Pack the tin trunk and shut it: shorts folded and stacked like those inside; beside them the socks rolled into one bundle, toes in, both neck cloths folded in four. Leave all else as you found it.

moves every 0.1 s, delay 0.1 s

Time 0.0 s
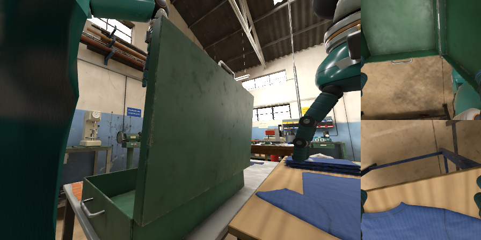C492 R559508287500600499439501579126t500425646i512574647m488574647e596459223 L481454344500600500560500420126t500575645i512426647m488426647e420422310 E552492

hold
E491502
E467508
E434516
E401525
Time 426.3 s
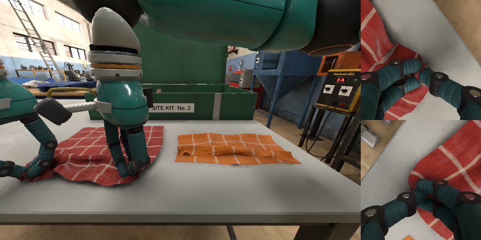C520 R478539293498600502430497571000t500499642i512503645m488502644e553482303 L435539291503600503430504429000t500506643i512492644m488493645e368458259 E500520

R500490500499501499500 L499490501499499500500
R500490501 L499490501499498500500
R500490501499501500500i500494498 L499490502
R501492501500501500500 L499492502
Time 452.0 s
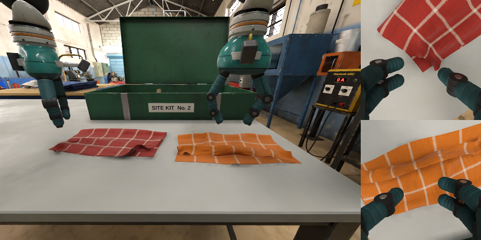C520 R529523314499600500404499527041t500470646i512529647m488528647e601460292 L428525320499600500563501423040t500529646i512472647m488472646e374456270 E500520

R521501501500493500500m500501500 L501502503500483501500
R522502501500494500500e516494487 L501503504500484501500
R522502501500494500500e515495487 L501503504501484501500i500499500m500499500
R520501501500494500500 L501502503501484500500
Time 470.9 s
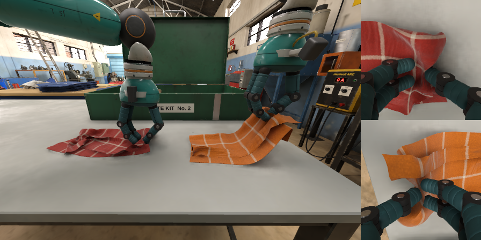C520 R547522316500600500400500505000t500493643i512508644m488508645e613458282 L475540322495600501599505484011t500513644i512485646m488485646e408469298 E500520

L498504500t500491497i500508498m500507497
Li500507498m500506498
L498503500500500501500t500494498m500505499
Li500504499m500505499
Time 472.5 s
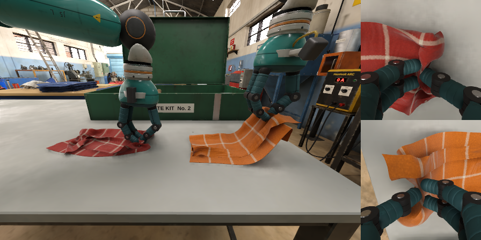C520 R547522316500600500400500505000t500493643i512508644m488508645e613458282 L474540322494600501599506484000t500507642i512493644m488492644e408469298 E500520

L499487500500500499500i500504499
L499483500500500498500t500494498i500505499m500506498
L498481500500499497500
L497481500t500493497
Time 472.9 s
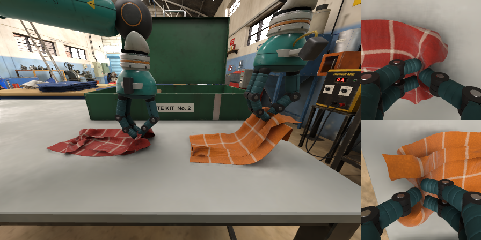C520 R547522316500600500400500505000t500493643i512508644m488508645e613458282 L474535322496600501599504484000t500506643i512493645m488492645e406466297 E500520

L496482500499500498500i500506498m500506498
L496482501499500498500
L495482501499499499500
L495482501500499499500m500507498
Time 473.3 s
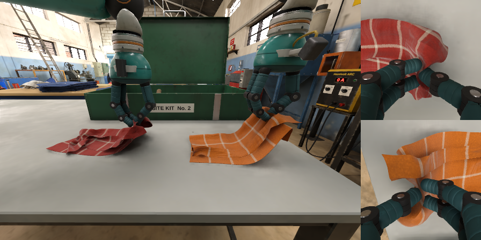C520 R547522316500600500400500505000t500493643i512508644m488508645e613458282 L472527322499600500599501485000t500506643i512493645m488492645e403463296 E500520

L497486500500499499500t500492497e496489497
L498490500m500507497
hold
L499499501500500499500i500507498
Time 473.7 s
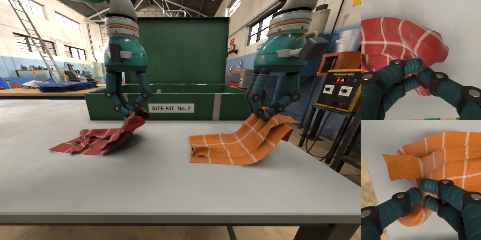C520 R547522316500600500400500505000t500493643i512508644m488508645e613458282 L471521322499600500599501486000t500506643i512493645m488493646e401459294 E500520

Lt500492496m500508497
Li500507497
Lt500491496
hold
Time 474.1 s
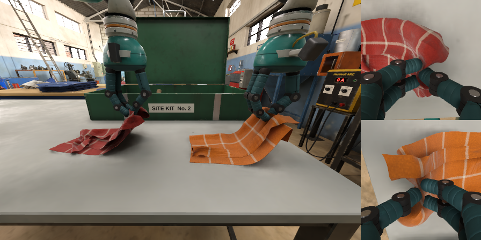C520 R547522316500600500400500505000t500493643i512508644m488508645e613458282 L470521322500600500599500486000t500506643i512494645m488493646e401459294 E500520

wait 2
Li500507497
hold
R499497500 L499497500
R498492501501500501500 L498492500
R497485501 L496485500500499499500
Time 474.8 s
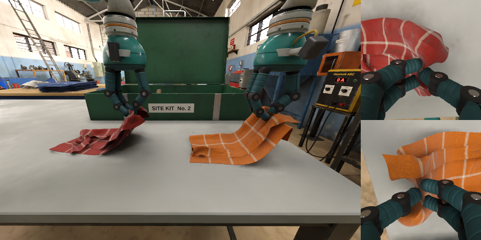C520 R546521316500600500400500505000t500493643i512508644m488508645e613458282 L470520322500600500599500486000t500506644i512493645m488493646e401459294 E500520

R495479501500499502500 L494479500499498498500
R494476502 L493476501499498498500
R494476502500499502500 L493477501500499498500
R494475503500499502500e497488501 L492477501500499498500
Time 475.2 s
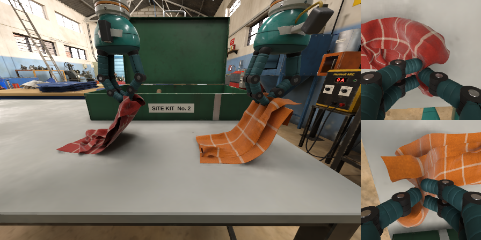C520 R544512317498600500400498504000t500493643i512508644m488508645e613455282 L468512323503600499599497488000t500506644i512493645m488493646e398455292 E500520

R494475502500500502500 L493476500500498498500
R494476502500500502500 L493476501500498498500
R494477502500500502500 L493477501499499498500
R494475503500499502500 L494476501499498498500
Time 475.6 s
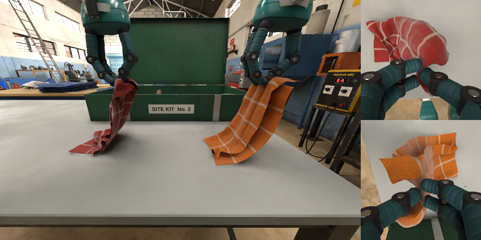C520 R542503318494600500400494504000t500493643i512508644m488508645e611452283 L465502323506600500599494491000t500506644i512493645m488493646e395451289 E500520

R495476502500499502500 L494476501500497498500
R496475502500499502500 L495476501500498498500
R496475502500499502500 L495476501500498498500
R496476503500499502500 L495476501500497498500
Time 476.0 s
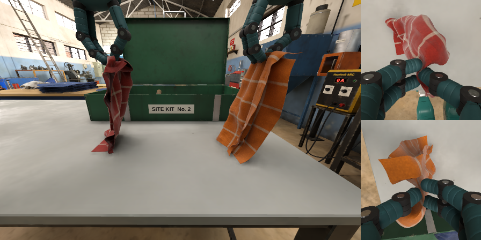C520 R539492319491600501400491502000t500493643i512508644m488508645e609448283 L462492323509600499599491494000t500506644i512493645m488493646e394448287 E500520

R495476503500499502500 L495476501500497497500
R495475502500499502500e495489500 L495476500500498498500
R496475502500499502500e495488500 L494476500500498498500e499491495
R497478502500499502500 L495479500499498498500e500490496
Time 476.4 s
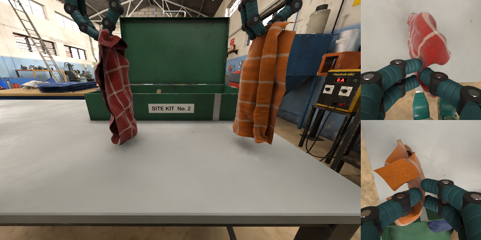C520 R537480320488599500401488501000t500493643i512508644m488508645e607443284 L460480324512599500599488498000t500506644i512493645m488493646e392443285 E500520

R497483502500499502500 L497483501500498498500
R499492501 L498492501
hold
R500499500 L500499500
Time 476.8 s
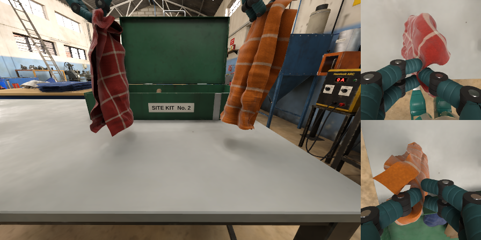C520 R537474321486599500401486500000t500493643i512508644m488508645e605441284 L459474324514599500599486500000t500506644i512493645m488493646e392440284 E500520

hold
hold
hold
hold
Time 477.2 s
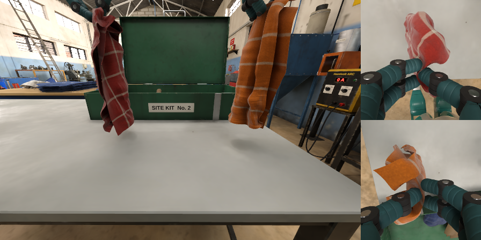C520 R536474321486599500401486500000t500493643i512508644m488508645e605440284 L459474324514599500599486500000t500506644i512493645m488493646e392440284 E500520

hold
hold
hold
hold
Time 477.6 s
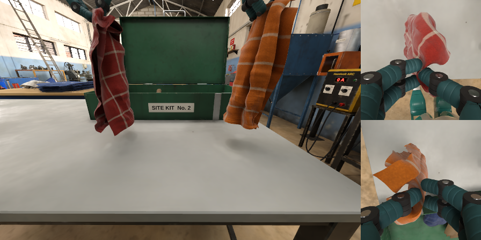C520 R536474321486599500401486500000t500493643i512508644m488508645e605440284 L459474324514599500599486500000t500506644i512493645m488493646e392440284 E500520

hold
hold
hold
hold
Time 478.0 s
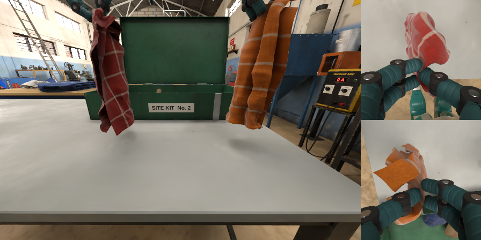C520 R536474321486599500401486500000t500493643i512508644m488508645e605440284 L459474324514599500599486500000t500506644i512493645m488493646e392440284 E500520

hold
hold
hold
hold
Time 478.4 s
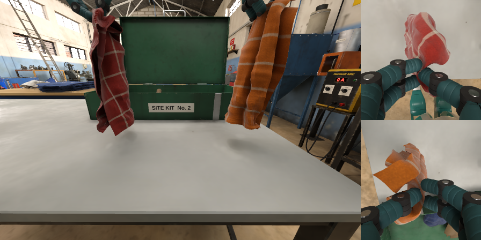C520 R536474321486599500401486500000t500493643i512508644m488508645e605440284 L459474324514599500599486500000t500506644i512493645m488493646e392440284 E500520

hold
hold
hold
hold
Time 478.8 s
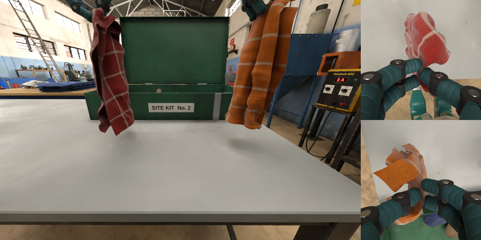C520 R536474321486599500401486500000t500493643i512508644m488508645e605440284 L459474324514599500599486500000t500506644i512493645m488493646e392440284 E500520

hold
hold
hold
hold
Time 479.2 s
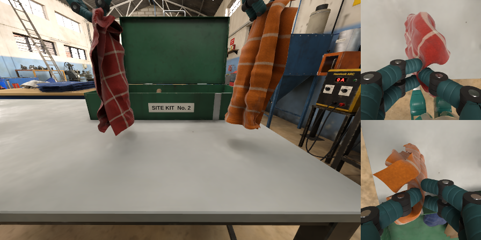C520 R536474321486599500401486500000t500493643i512508644m488508645e605440284 L459474324514599500599486500000t500506644i512493645m488493646e392440284 E500520

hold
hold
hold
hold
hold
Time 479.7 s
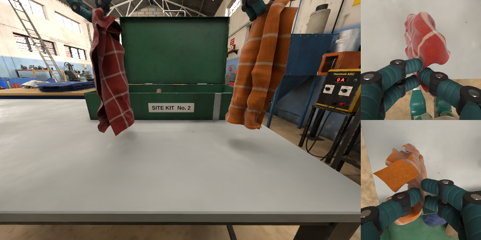C520 R536474321486599500401486500000t500493643i512508644m488508645e605440284 L459474324514599500599486500000t500506644i512493645m488493646e392440284 E500520

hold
E498501
E482506
E453516
E418527
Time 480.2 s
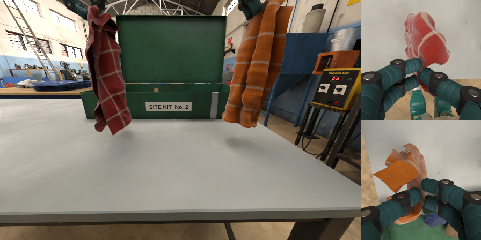C521 R533473322486599500401486496000t500493643i512508644m488508645e603440288 L455474323514599501599486504000t500506644i512493645m488493646e390440280 E498521

E390536
E375540
E378540
E398533
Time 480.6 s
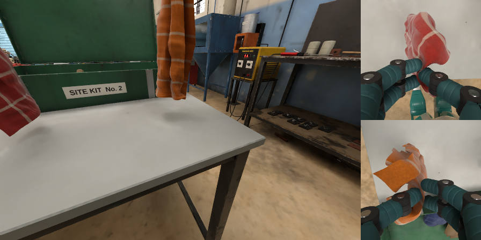C530 R486470328488599493413486453000t500493643i512508644m488508645e564436328 L416470294512599507587486547000t500506644i512493645m488493646e377436226 E472529

E432522
hold
hold
hold
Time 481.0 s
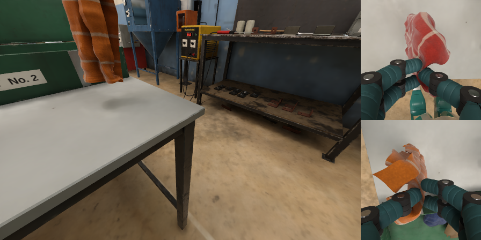C535 R457467320490599490431486429000t500493643i512508644m488508645e531434343 L400467267510599510569486571000t500506644i512493645m488493646e382434191 E455535

hold
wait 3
E512497
E537488
E572477
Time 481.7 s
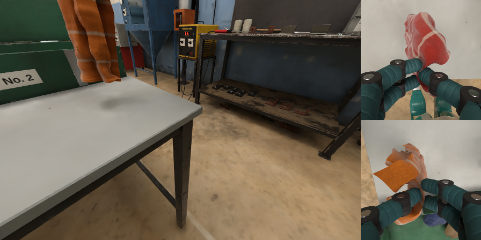C535 R457467320490599490431486429000t500493643i512508644m488508645e531434343 L400467267510599510569486571000t500506644i512493645m488493646e382434191 E455535

E603466
E622460
E625459
E610464
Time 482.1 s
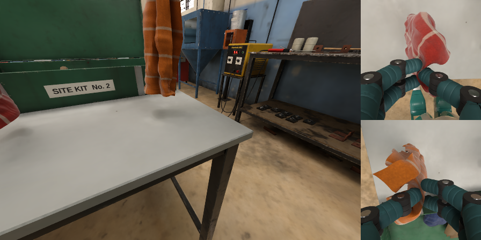C528 R494470328487599494410486459000t500493643i512508644m488508645e571437323 L421470300513599506590486540000t500506644i512493645m488493646e377437235 E476528

E580474
hold
hold
hold
